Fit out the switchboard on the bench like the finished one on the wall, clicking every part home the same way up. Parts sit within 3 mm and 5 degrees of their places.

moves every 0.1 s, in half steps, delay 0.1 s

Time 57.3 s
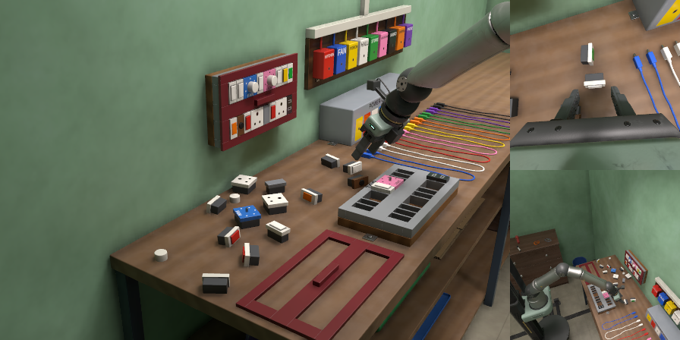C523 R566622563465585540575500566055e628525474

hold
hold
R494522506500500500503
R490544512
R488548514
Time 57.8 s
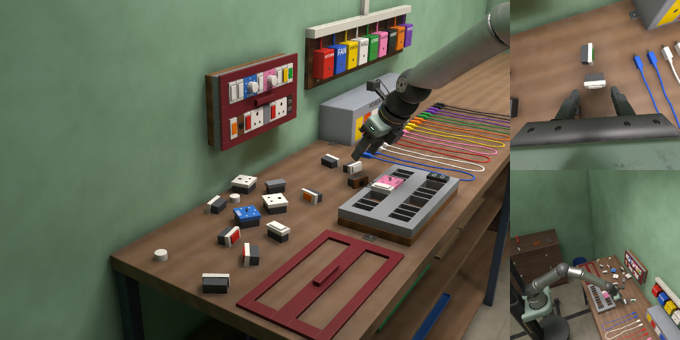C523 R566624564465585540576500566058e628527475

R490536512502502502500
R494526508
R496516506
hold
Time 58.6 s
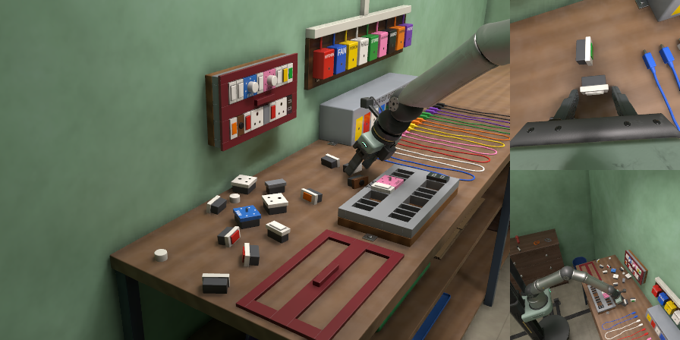C523 R563633567465584541576500565058e625534479

R500498500500500500460
R500500500500500500460
R500500500500500500490
R500496498500500500490
R504476494498500500490
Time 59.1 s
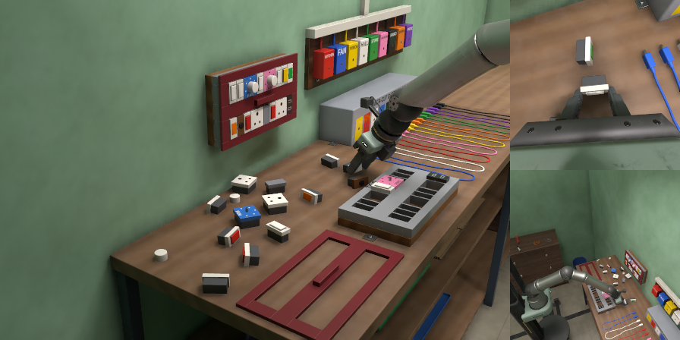C523 R563633567465584541576500565045e625534479

R508456488492504502500
R517450474472516511500
R521456461449530519500
R523462457435538518500
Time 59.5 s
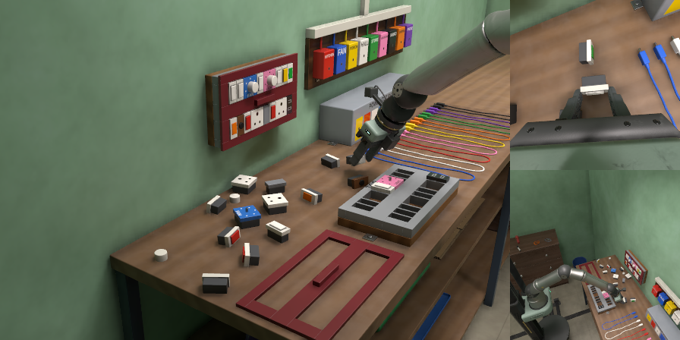C523 R565626563464587535579509560045e628529477

R523470453430540514500
R523476453430540512500
R523478453428542508500
R521482453426542502500
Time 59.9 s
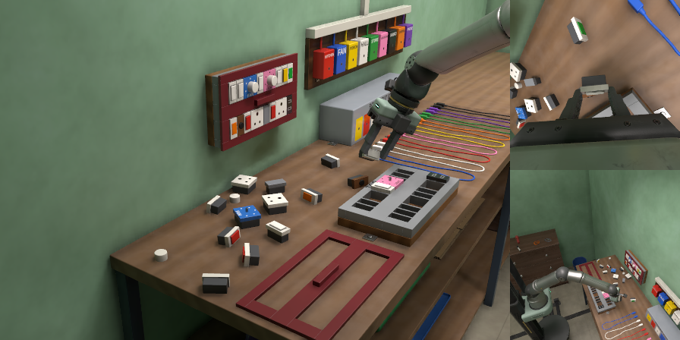C523 R571618553459591501589540521045e634528480

R521484453426540496500
R523488455426538490500
R523490455426536488500
R521494457430532484500
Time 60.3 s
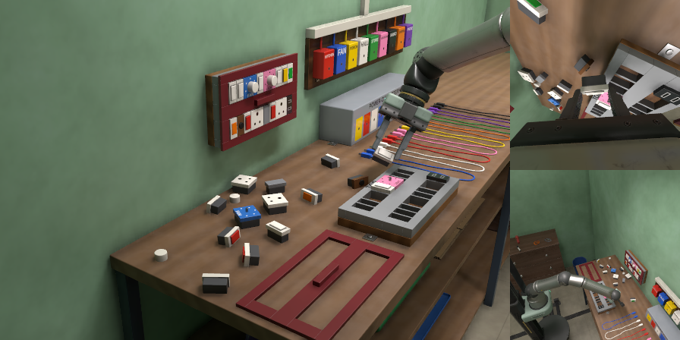C523 R576614543456583465589535470045e636535486

R519500463438526482500
R513514474456518487500
R508526484474510493500
R502520492488504498500
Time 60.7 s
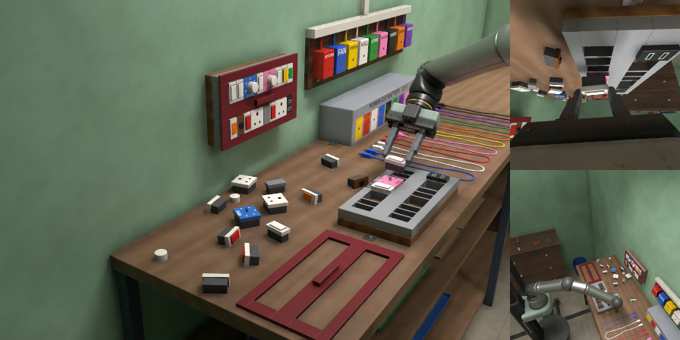C523 R580615535455566440582504443045e637544491

R500506498
hold
hold
R500508500500500498500
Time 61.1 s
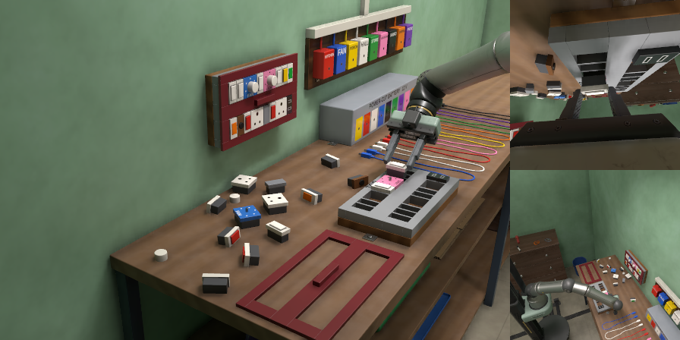C523 R580617534454563437581500441045e637546493

R500514500
R500520500
R502520500
R500512500
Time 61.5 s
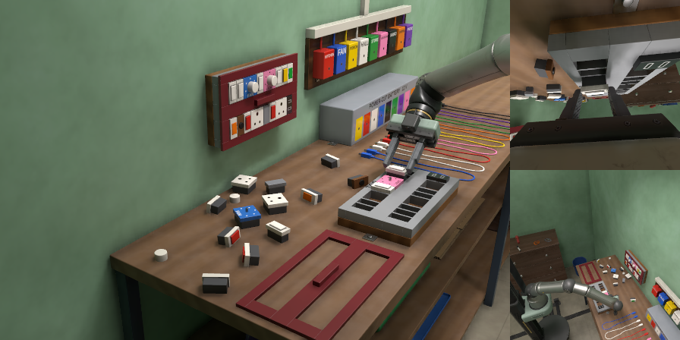C523 R580620534455564437581499441045e637547493

hold
R500508500502500498500
hold
R500508500
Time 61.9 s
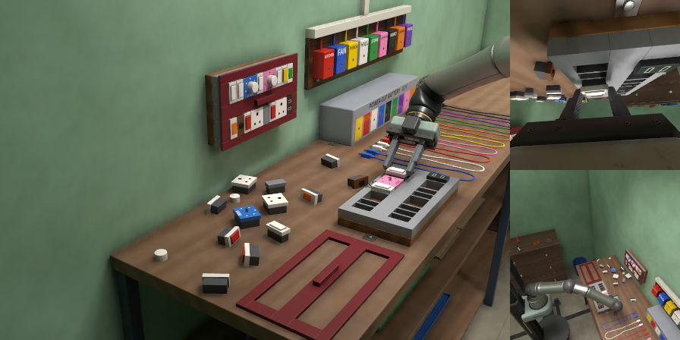C523 R580621534455563437581500441045e637548493

R500518500
R500528500
R500532500
R500534500
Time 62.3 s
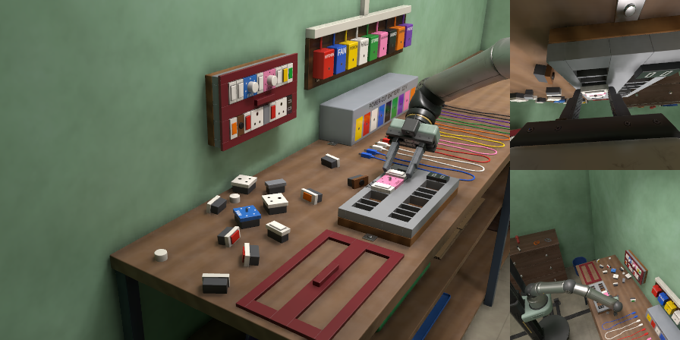C523 R580622534455563437581500441045e637549494

R500538500
R500532500
R500514500
R500498500
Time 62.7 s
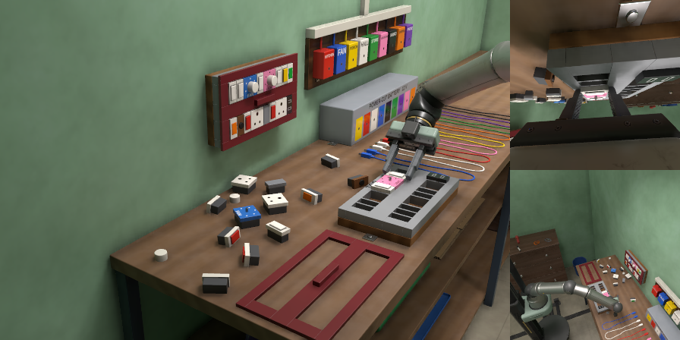C523 R580624534454563437581500441045e637550494

R500496500
R500494500
hold
hold
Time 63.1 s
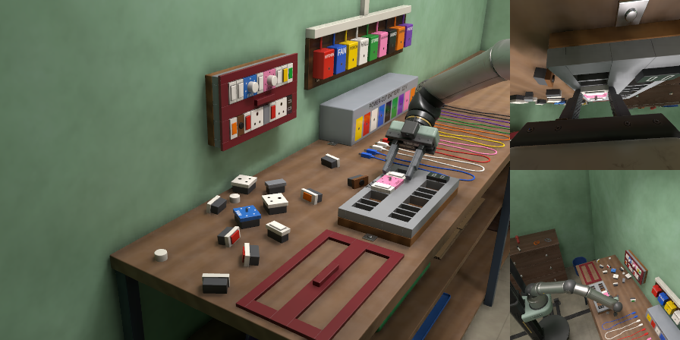C523 R580624534455564438581500441045e637549494

R500496500500500500510
R500498500
R502500500
R502498502
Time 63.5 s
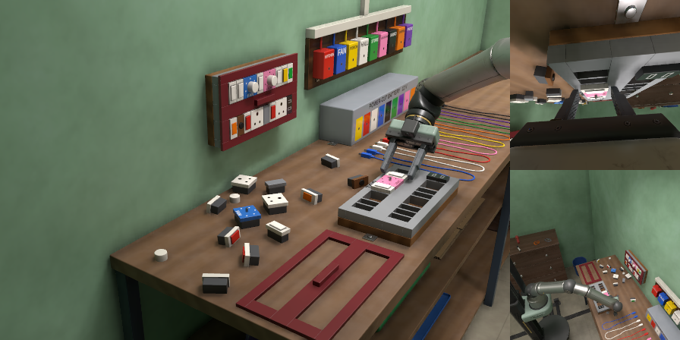C523 R580623534455564438581500441055e637549493

R502480506504498500500
R496466512512494500500
R468466503530486501500
R434480490550476501500
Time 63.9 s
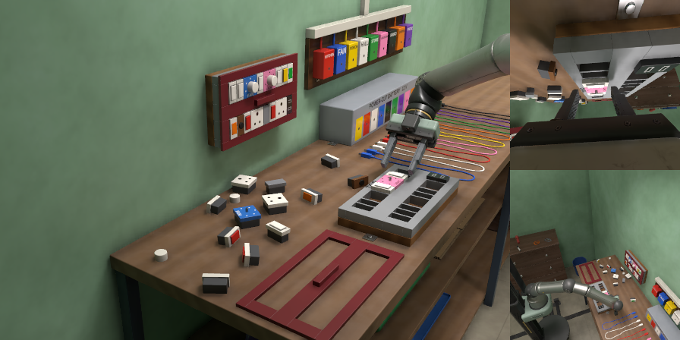C523 R580619535456567440582502443055e637547493

R413492478560468498500
R405500473560464496500
R401506471558462492500
R401508471554462490500
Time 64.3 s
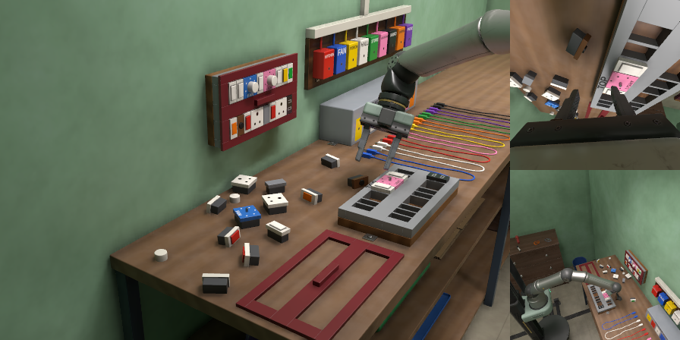C523 R562616531468587464593521468055e625534480

R399508471550464487500
R399510471546466485500
R399512469540468483500
R399512469534470483500
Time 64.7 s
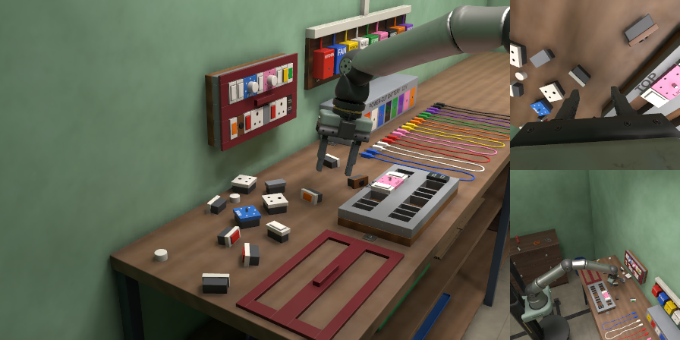C523 R540618525483598494598517504055e609533466

R403510471528474487500
R409508473522482489500
R423506478514488492500
R440504482508494496500
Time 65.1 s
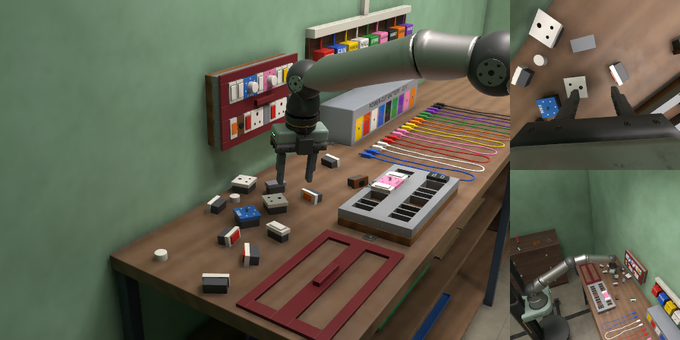C523 R518620518494599514597502526055e593546457

R470502493504498498500
R490502498
hold
hold
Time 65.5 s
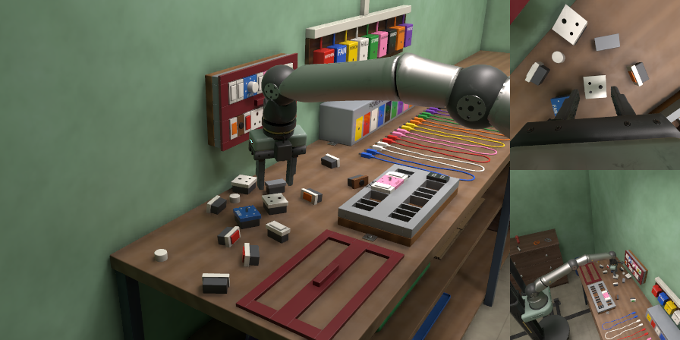C523 R510621516496598517596499529055e588556456

R500518502500500500503
R500534504498500502500
R500540504
R500532502500502500500
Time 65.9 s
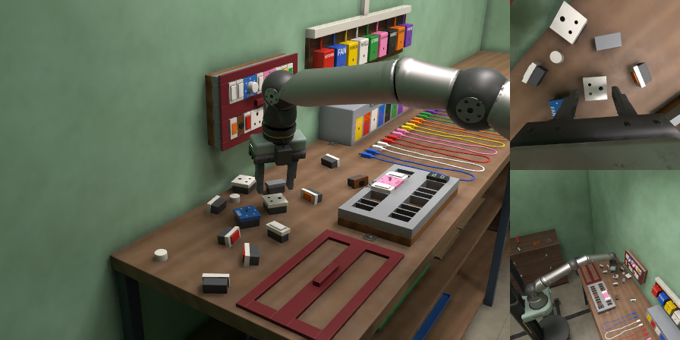C523 R510625516495598517596500529058e587557456

R500522500
R500512502
hold
R500502500
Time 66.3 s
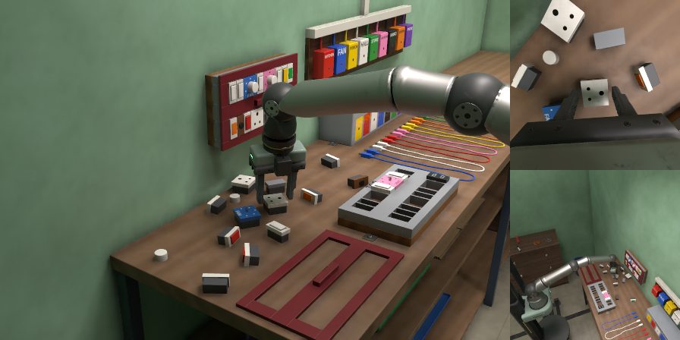C523 R510630517495598517596500528058e587559457

hold
hold
R500500500500500500460
R500500500500500500460
R500500500500500500460
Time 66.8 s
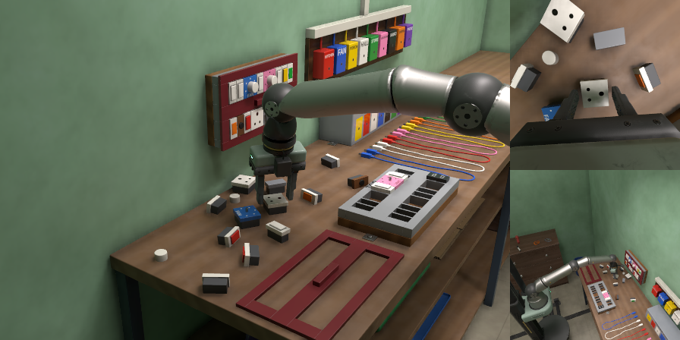C523 R510630517495598517596500528049e587559457

R500500500500500500490
R500496500500500500490
R506478498500496500490
R514460496498488500500
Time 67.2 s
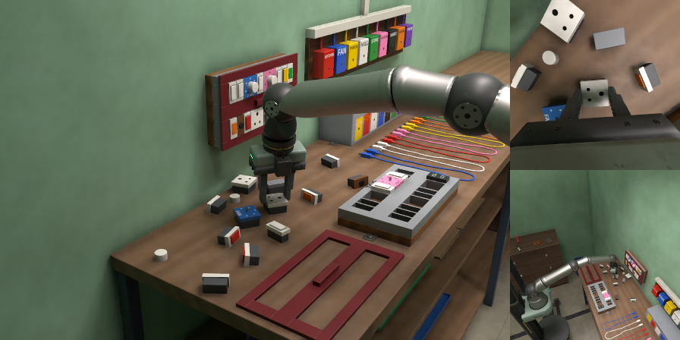C523 R510629517495599517596500528045e587559457

R538454493496468496500
R560462490496448494500
R574468486494436494500
R580476484494432494500
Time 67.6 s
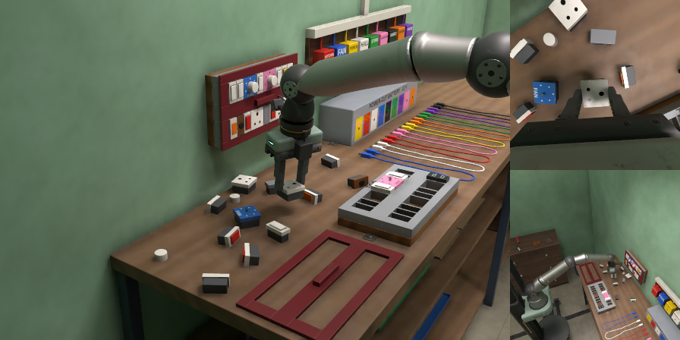C523 R520620515493599513583499555045e593543456

R580482486494430494500
R580482486494430494500
R580486488494430496500
R580488488496430500500
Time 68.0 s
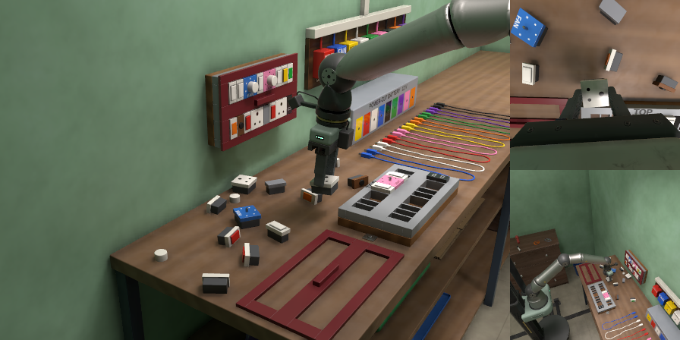C523 R538616512493600505543499590045e608526458

R580490486496430500500
R580492486496428500500
R580494488496428502500
R580496488496430504500
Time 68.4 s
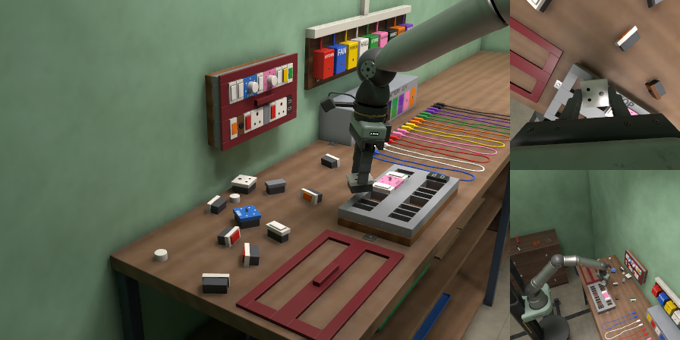C523 R556614509491600498489501599045e623516460

R580498488496430506500
R578500488496430506500
R574504490496436508500
R564510490498444508500
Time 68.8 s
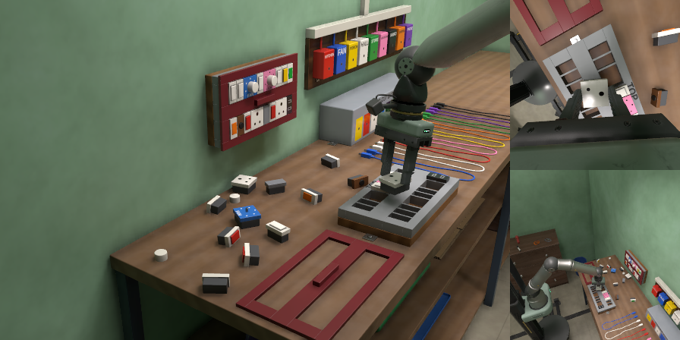C523 R574614506490599490440502580045e638510462

R548518493500456506500
R532524495500472504500
R516518496498486502500
hold
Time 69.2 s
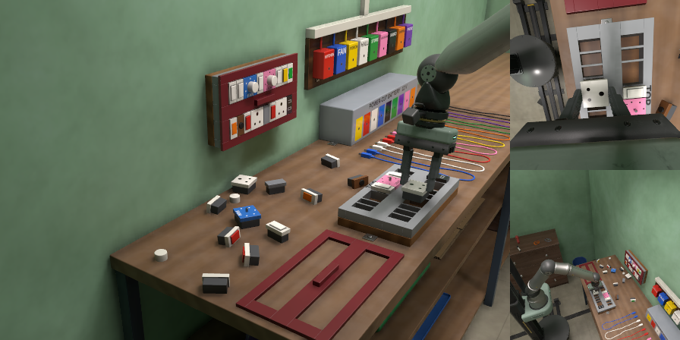C523 R584618505489598486420499560045e646509464

hold
hold
R498504502502502498500
R498512502
R498518500502500498500
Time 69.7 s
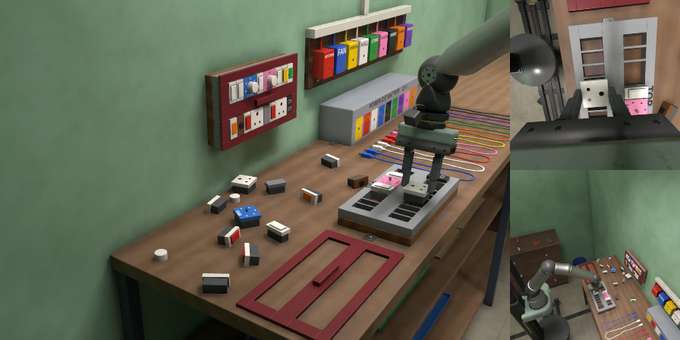C523 R584619505490598486419500559045e646509465

R500520500
R500512500
hold
R500500500
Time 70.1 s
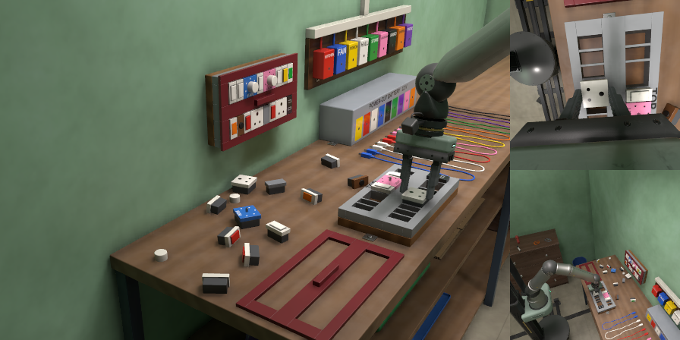C523 R583622505491599487419500559045e645510466

hold
R500502500
R500510500
R500520500
R500522500
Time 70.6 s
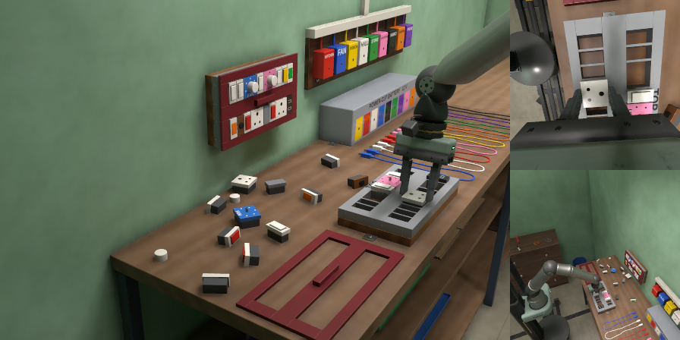C523 R583624505491599487419500559045e644511466

R500524500
R498526500
hold
R498512500
R498496500
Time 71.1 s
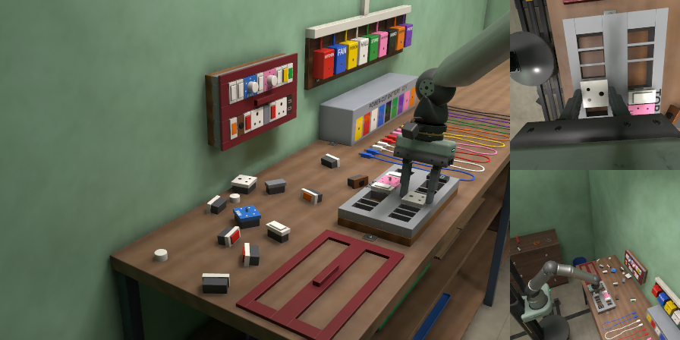C523 R584625505490599487419500559045e644512467

R498492500
hold
hold
R498494500500500500510
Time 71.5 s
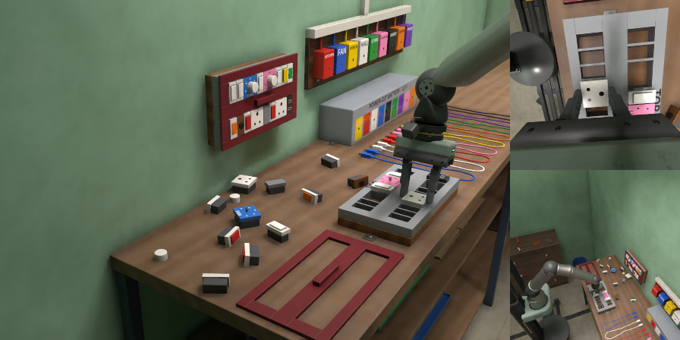C523 R584625505490599487419500559045e644511467

R498496500
R502498502
R502494502
R498476500
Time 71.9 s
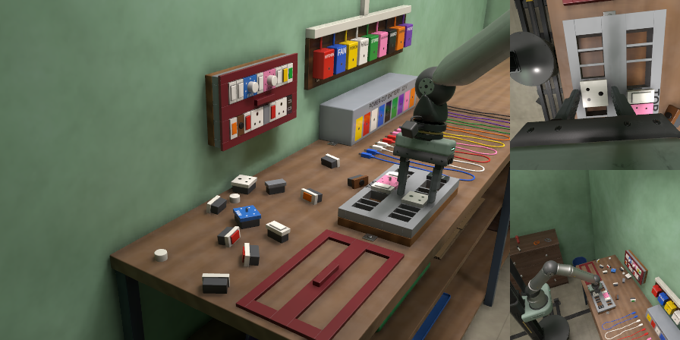C523 R583624505490599487419500559055e644511467

R488462498502502498500
R458464491504506496500
R426476482504508494500
R407490475504510494500
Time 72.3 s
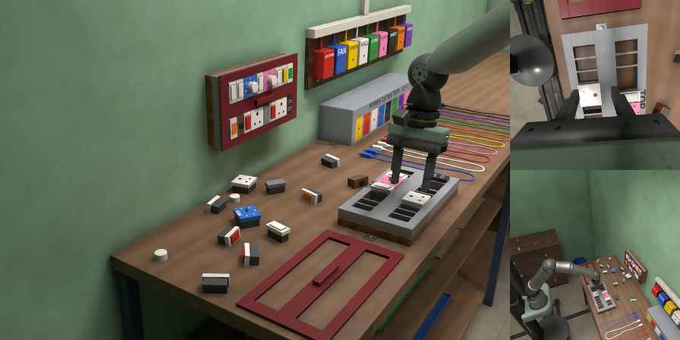C523 R577617504492599489421500562055e643509464

R399500473506512494500
R397508473506512494500
R397510471506510494500
R397512471506510494500
